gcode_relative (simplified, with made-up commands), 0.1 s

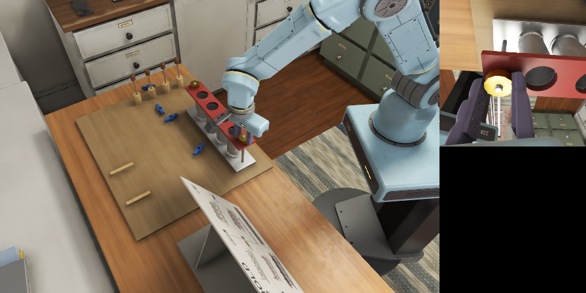R 550 56 995, 0 0 -100, 70 -71 0, 29. Camera 640 693 1703, -4 -64 -76, -100 7 -2

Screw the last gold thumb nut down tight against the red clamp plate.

G91 G1 X-1.3 Y-0.8 Z0.0 A0.0 B0.0 C-7.5 S19.3
